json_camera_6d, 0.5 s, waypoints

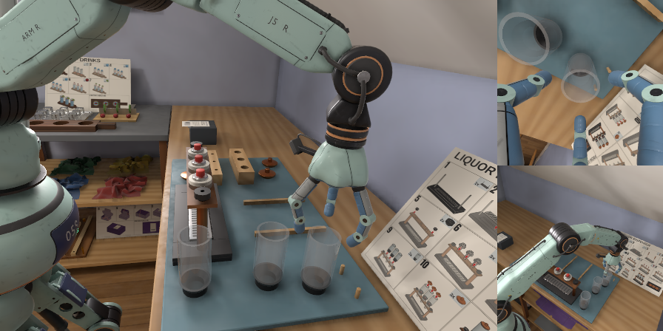R 135 101 513, -7 91 41, 98 -2 21, 81, tips 0 -48 147, 42 24 147, -42 24 147. Base. Camera 449, 7 -91 -41
{"arm": {"position": [0.135, 0.101, 0.513], "rotation": [-0.198, -0.413, 0.889, 0.978, -0.018, 0.209], "gripper": 0.081, "thumb": [0.000, -0.048, 0.147], "index": [0.042, 0.024, 0.147], "middle": [-0.042, 0.024, 0.147]}, "base": [0.000, 0.000, 0.000]}

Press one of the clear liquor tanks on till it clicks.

{"arm": {"position": [0.133, 0.128, 0.525], "rotation": [-0.198, -0.412, 0.890, 0.978, -0.018, 0.209], "gripper": 0.067, "thumb": [0.000, -0.041, 0.146], "index": [0.034, 0.020, 0.146], "middle": [-0.035, 0.020, 0.146]}, "base": [0.000, 0.000, 0.000]}
